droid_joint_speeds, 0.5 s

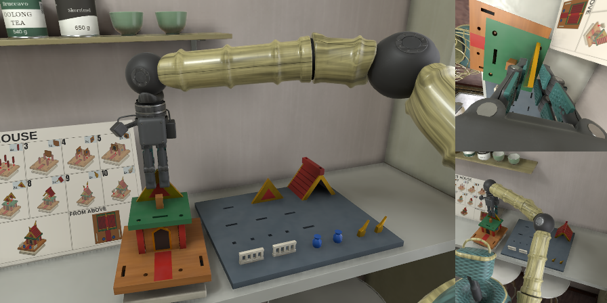R joints 125 -2 73 74 -51 -85 -18, 699 272 206, -1 0 -100, 100 -6 -1, 24. Torso joints 535. Camera -17 289 535, 90 -23 -36, -25 -97 -2

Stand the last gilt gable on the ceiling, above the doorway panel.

[0.08, 0.13, 0.05, -0.05, 0.03, -0.17, -0.13, 0.79, -0.002]
